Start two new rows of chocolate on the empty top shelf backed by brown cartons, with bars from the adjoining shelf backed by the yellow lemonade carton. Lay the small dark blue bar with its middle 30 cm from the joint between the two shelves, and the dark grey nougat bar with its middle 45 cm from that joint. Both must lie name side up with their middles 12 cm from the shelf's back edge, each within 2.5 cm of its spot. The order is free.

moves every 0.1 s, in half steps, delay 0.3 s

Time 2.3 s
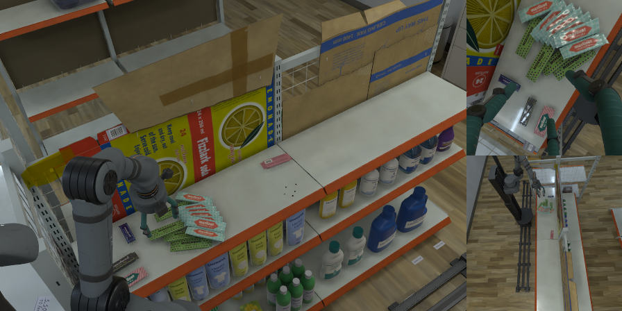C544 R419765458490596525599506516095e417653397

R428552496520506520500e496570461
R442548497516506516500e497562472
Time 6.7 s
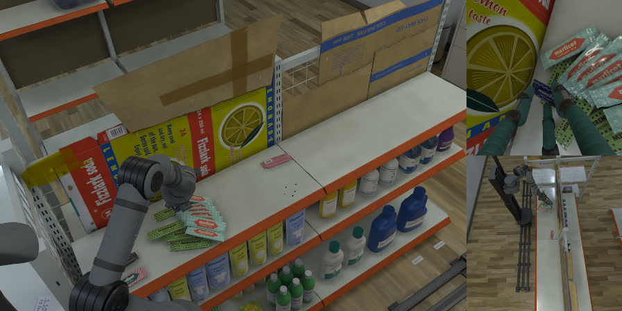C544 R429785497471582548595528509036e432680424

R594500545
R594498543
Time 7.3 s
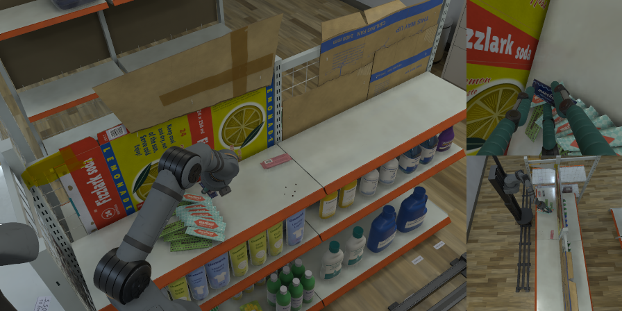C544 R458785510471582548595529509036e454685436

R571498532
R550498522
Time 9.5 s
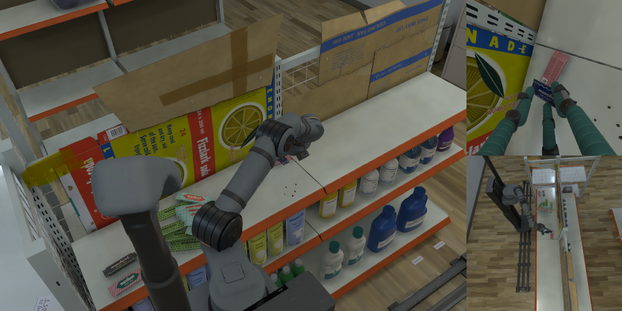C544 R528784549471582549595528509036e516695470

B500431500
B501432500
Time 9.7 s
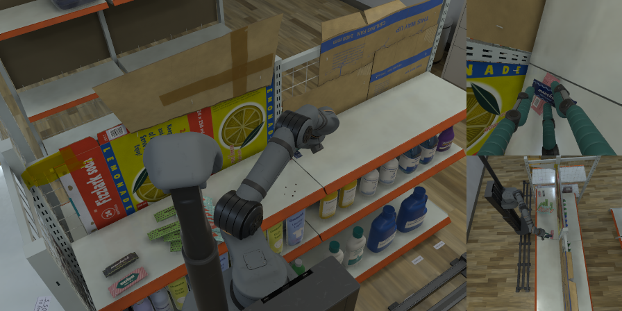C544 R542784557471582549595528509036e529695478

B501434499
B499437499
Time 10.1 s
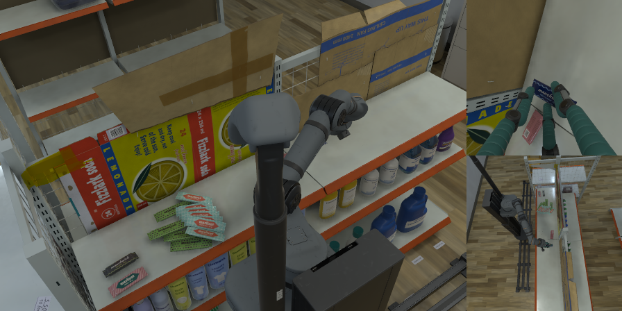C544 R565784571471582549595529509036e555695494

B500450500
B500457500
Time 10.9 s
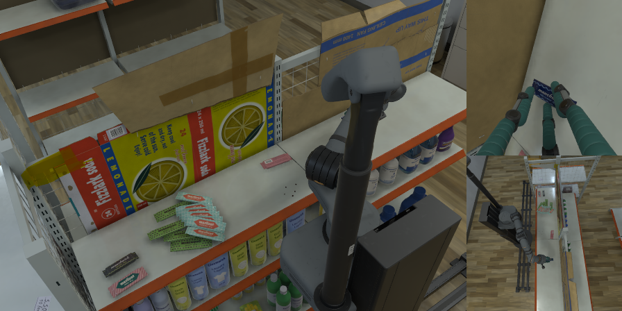C544 R604784594471582549595529509036e592695516

hold
hold
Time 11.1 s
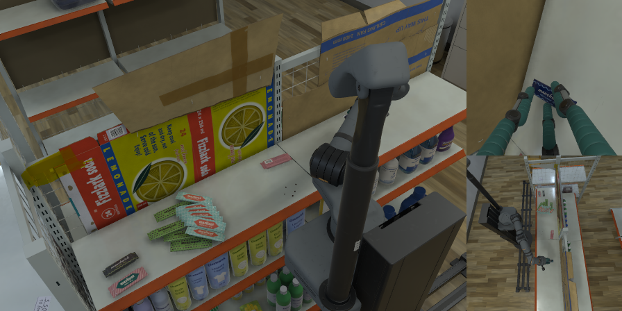C544 R606784596471582549595529509036e596695518

hold
hold
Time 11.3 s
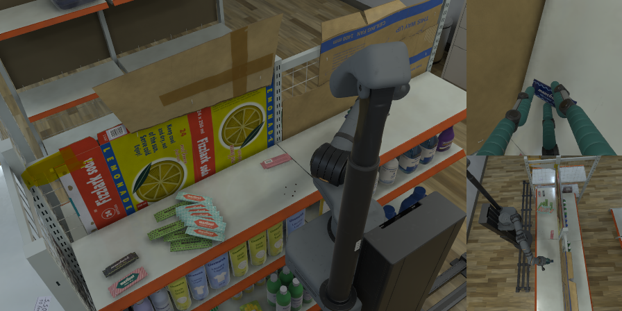C544 R606784596471582549595529509036e596695519

R497516508
R493534513
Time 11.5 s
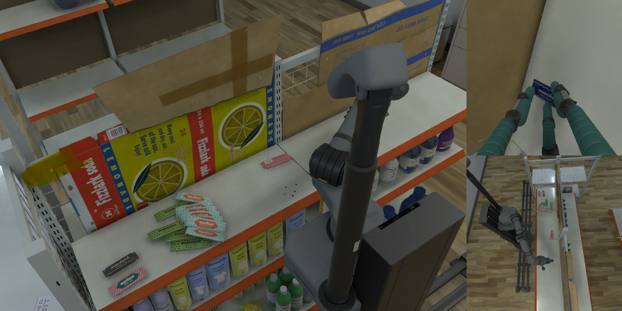C544 R606784596471582549595528509036e596695519

R490548519500498500500
R492554521
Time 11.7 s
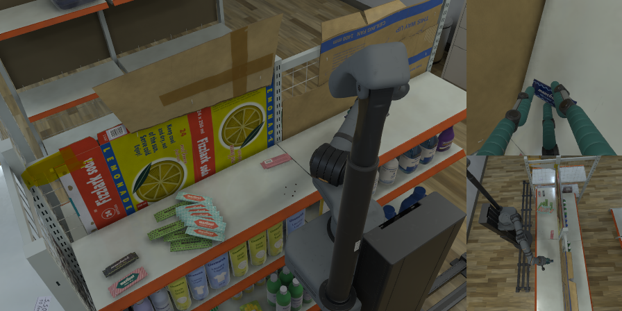C544 R606785596471582549595528509036e596695519

R494548515
R497538508500500498500
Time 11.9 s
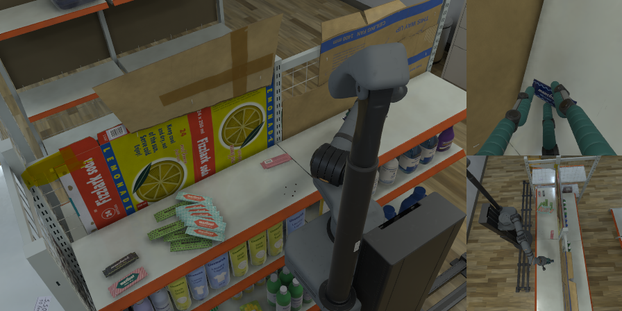C544 R605789598471582549595529509036e596698520

R500532502
R500528500
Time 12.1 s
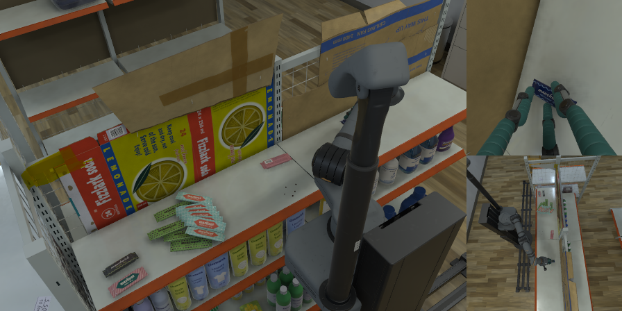C544 R604795600470582548595529510036e597703522

R500516500
hold
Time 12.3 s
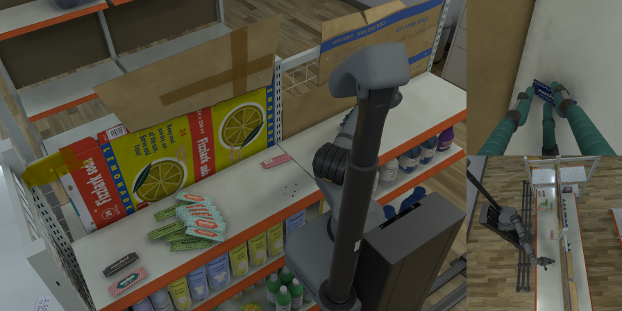C544 R604799601470583548595528510036e597706524

hold
R500502500500500500515
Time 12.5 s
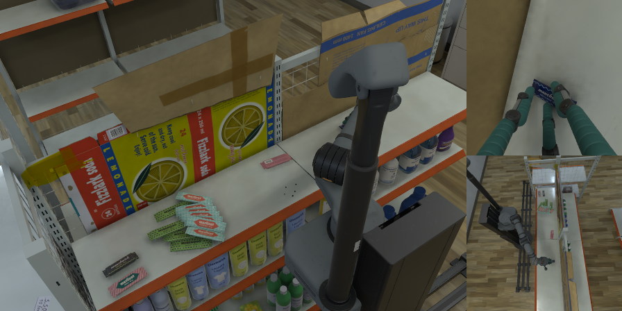C544 R604802600471583548595528510036e597709524

hold
hold
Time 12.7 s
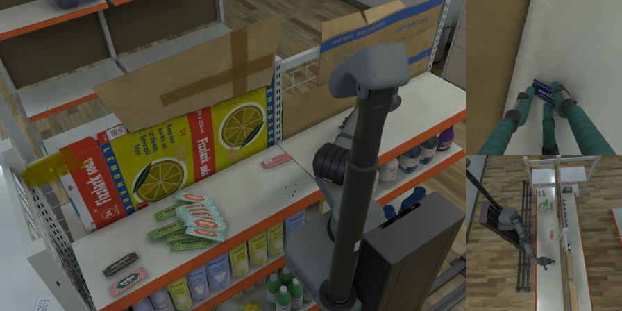C544 R604802601471583548595528510036e597709524

hold
R502498500500500500504
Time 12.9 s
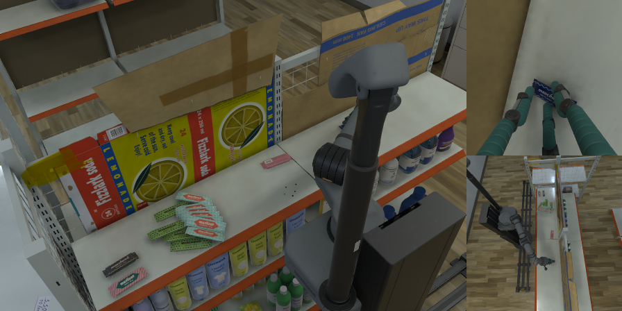C544 R604802601471582548595528510039e597709524

R502476498
R501452494500500500505
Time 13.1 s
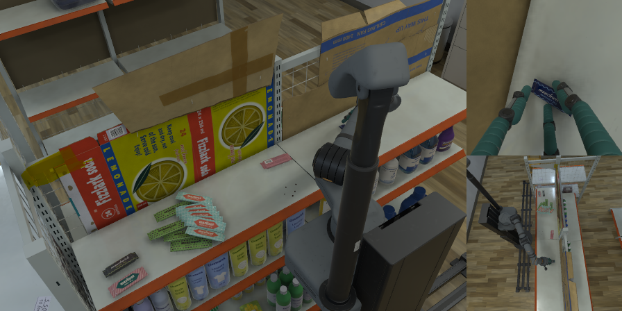C544 R604802601471582548595528510049e597709524

R482432480500496500500
R460428465500490500500
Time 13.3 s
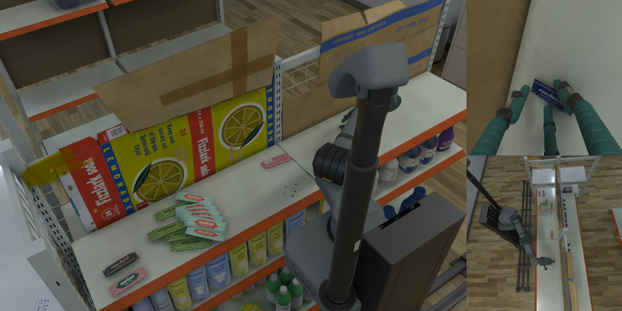C544 R604801600471582548595528510053e597709524

R435452451498484500500
R416482440498480502500
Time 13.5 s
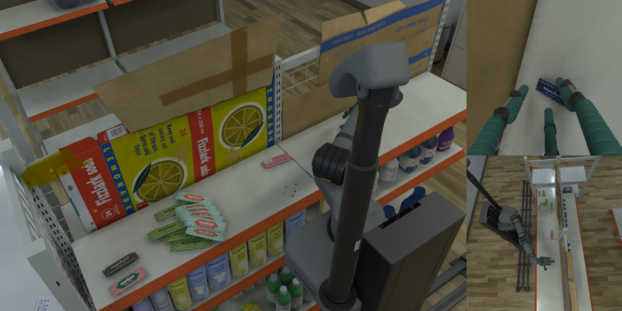C544 R604795599471582549595528510060e597705523

R408496438498478502500
R407500435498476502500
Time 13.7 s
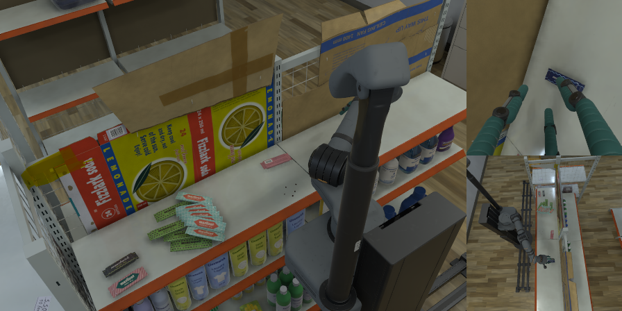C544 R598787595469582548595528515060e593697520

R405500435498476502500
R405500435500476502500
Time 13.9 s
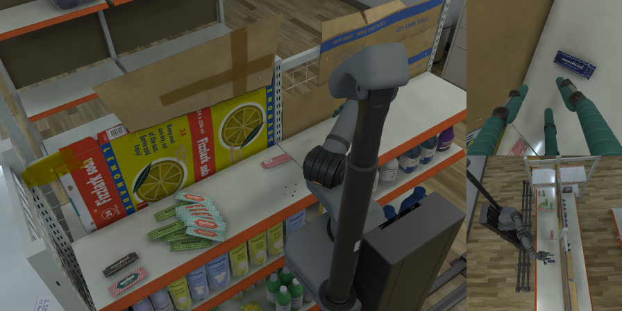C544 R589786588465582545594528522060e588691517

R407500435500476502500e449484470
R407502435498476502500e449482472
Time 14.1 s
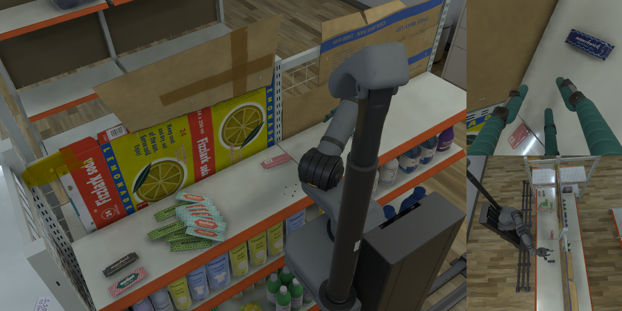C544 R581786583462582542592528528060e583688514

R405502433498478500500
R409500436498478500500
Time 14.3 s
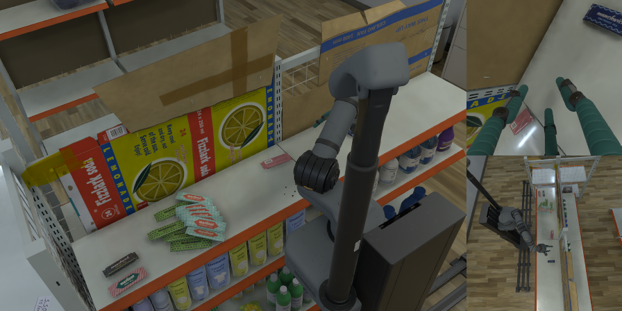C544 R568786575457582539588528537060e578684511

R409500436498476502500
R409500436498476502500
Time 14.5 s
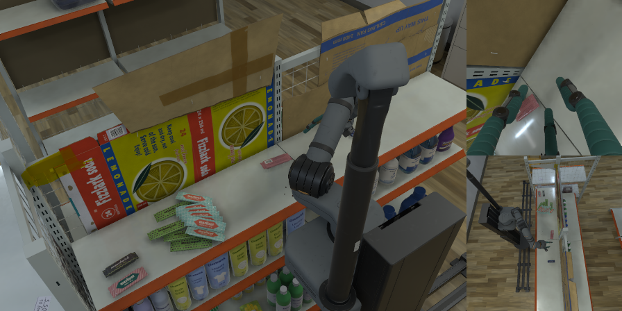C544 R558786567454582535585529545060e572683508

R409500436498478502500
R408500438500478502500
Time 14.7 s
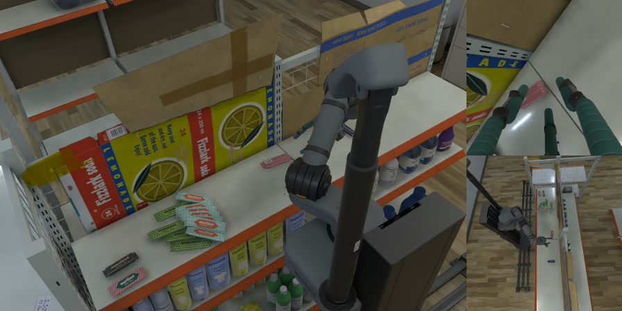C544 R548786560452582531581528551060e566680505

R409500436500478502500
R409498436498478500500
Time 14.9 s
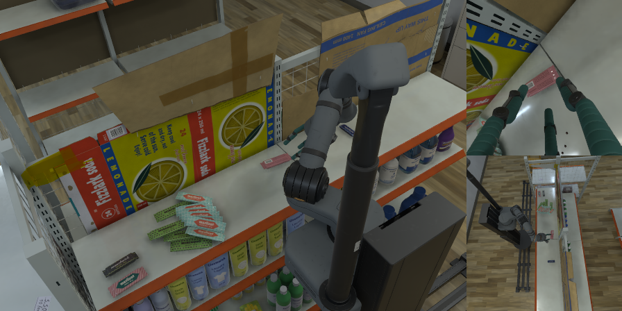C544 R538786553449582526576529558060e561678503

R411500436498478500500
R409500436500478502500
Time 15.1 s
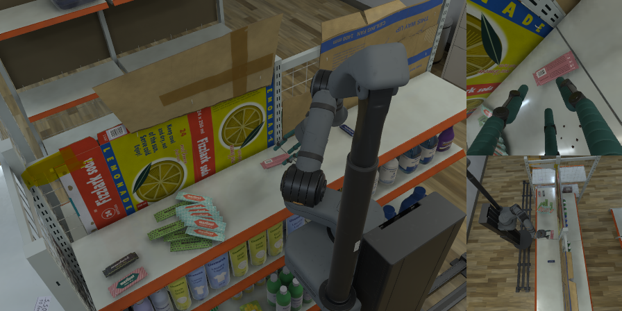C544 R527786546446581522571529564060e555677500

R409500436500478502500
R411498436500478502500e445498472
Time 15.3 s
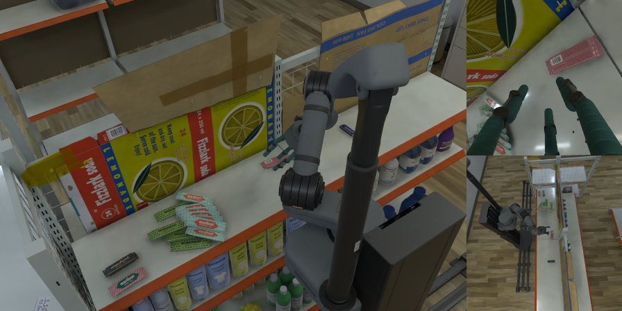C544 R517785539445582517566529570060e549675497

R409498436500478502500e443498472
R411498436500478500500e441498471
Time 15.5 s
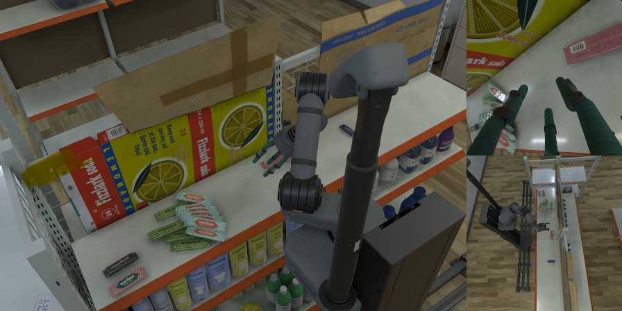C544 R507785532443581513559529575060e543674495

R409500436500478500500
R411500436500478502500
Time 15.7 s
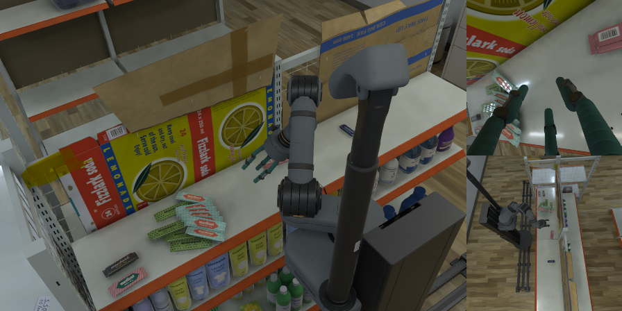C544 R497785525442581508553530580060e537673492

R411498436498478502500
R411498436500478502500
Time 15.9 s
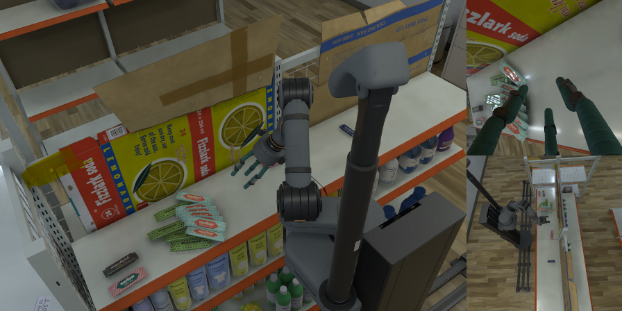C544 R487785518442581503546529584060e530673488

R409498436500478502500
R411498436500478500500
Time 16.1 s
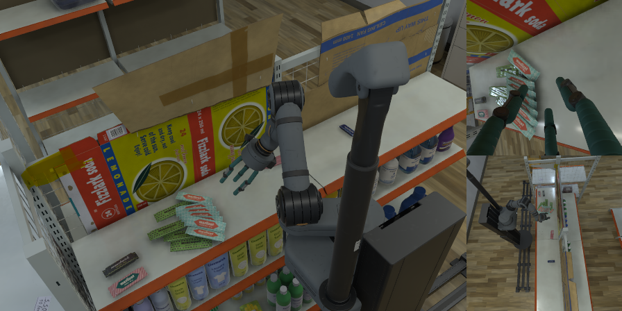C544 R477785511441581498538530587060e524673485

R411498436500478500500
R411498436500480502500
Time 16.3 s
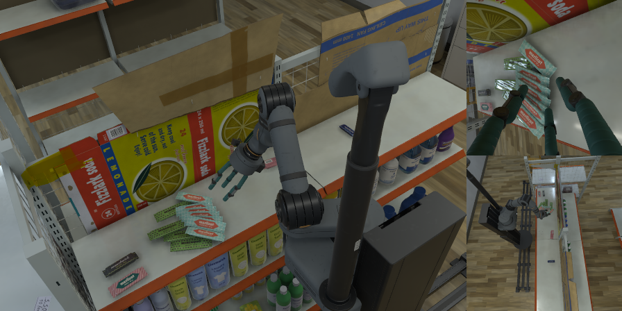C544 R467785504442581493531530590060e517673482

R411500436500480502500
R411498436500478502500
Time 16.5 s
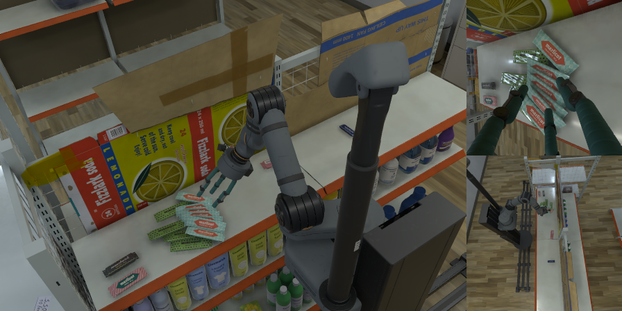C544 R459785499443581489525530592060e510673479

R411498436500478502500
R412498436500480502500
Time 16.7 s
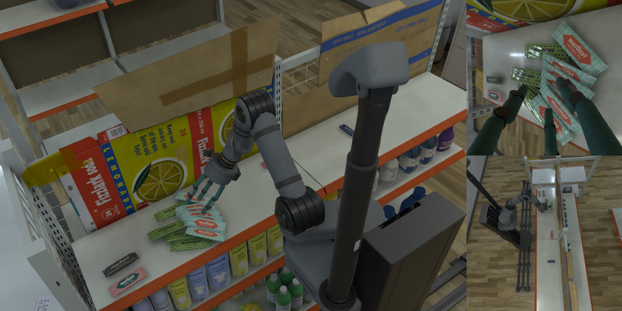C544 R447785490444581483516530594060e503674475

R412498436500480502500e448522464
R412498438502478502500
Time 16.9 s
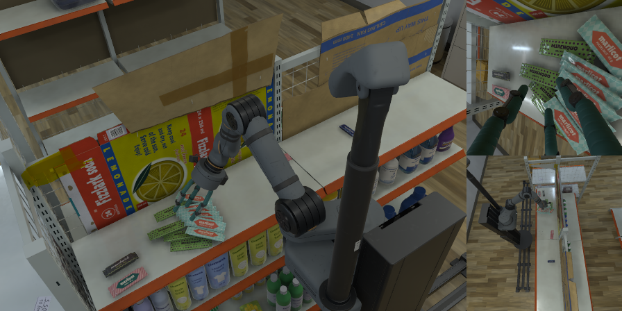C544 R437785483445581478507530595060e496675472

R412498438502480502500
R418498443500482502500
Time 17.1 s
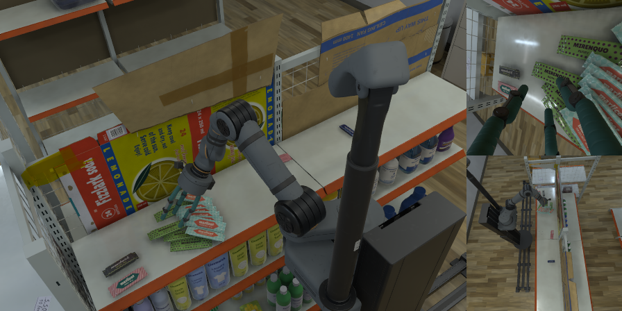C544 R427785476447581474500531595060e490676469

R433498452500484502500
R449498466500488504500
